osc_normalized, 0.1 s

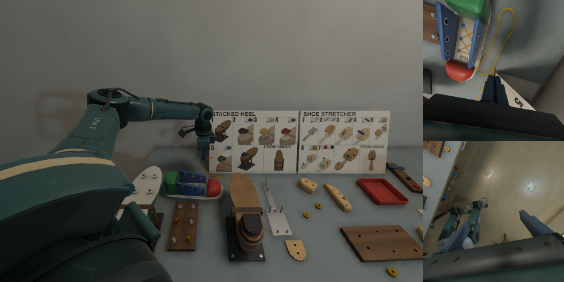R 268 -398 401, 0 0 -100, 0 -100 0, 110. L 483 468 120, -1 0 -100, 69 73 0, 3. Base. Head 43 34. Camera 94 61 587, 60 56 -56, 68 -73 0

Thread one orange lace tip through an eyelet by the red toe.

[0.000, 0.000, 0.000, 0.000, 0.000, 0.000, -1.00, 0.000, 0.000, 0.000, 0.000, 0.000, 0.000, 1.00, -0.033, 0.058, -0.012, 0.000, 0.000]
